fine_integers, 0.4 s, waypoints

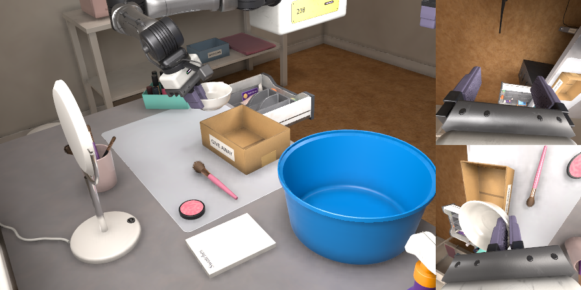R 328 -596 927, 11 34 -94, 36 -89 -28, 8. L 538 -9 1035, 0 0 -100, 0 -100 0, 94. Camera 1161 -1017 1368, -75 41 -52, 53 84 -9
32787,-59560,92713,-27703,-4928,-2386,825,53752,-865,103468,31408,6,-4,9400

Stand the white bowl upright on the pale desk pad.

19235,-64302,90226,-27561,-4886,-2371,7,53747,-872,103488,31414,5,-2,9400
